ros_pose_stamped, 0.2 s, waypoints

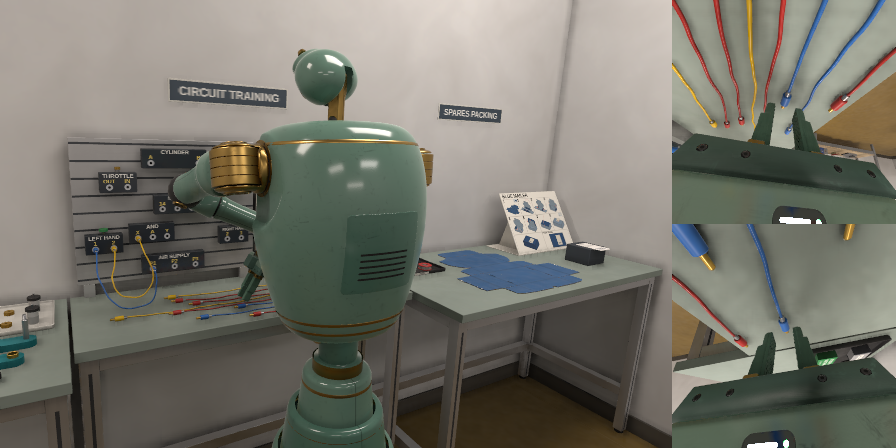R 337 -322 38, 1 -51 -86, 100 0 1, 26. L 332 123 40, -1 50 -86, -100 -3 0, 26. Base. Camera -888 559 523, 84 -51 -20, -51 -86 5
right_pose: {position: {x: 0.3370, y: -0.3225, z: 0.0380}, orientation: {x: 0.681, y: 0.683, z: -0.185, w: 0.191}}
right_gripper: {position: 0.0258}
left_pose: {position: {x: 0.3322, y: 0.1232, z: 0.0397}, orientation: {x: -0.692, y: 0.673, z: 0.187, w: 0.182}}
left_gripper: {position: 0.0259}
base: {forward: 0.0000, left: 0.0000, turn_left: 0.000}

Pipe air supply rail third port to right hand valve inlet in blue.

right_pose: {position: {x: 0.3384, y: -0.3233, z: 0.0203}, orientation: {x: 0.678, y: 0.685, z: -0.184, w: 0.191}}
left_pose: {position: {x: 0.3318, y: 0.1215, z: 0.0218}, orientation: {x: -0.689, y: 0.677, z: 0.187, w: 0.183}}
base: {forward: 0.0000, left: -0.0001, turn_left: 0.000}
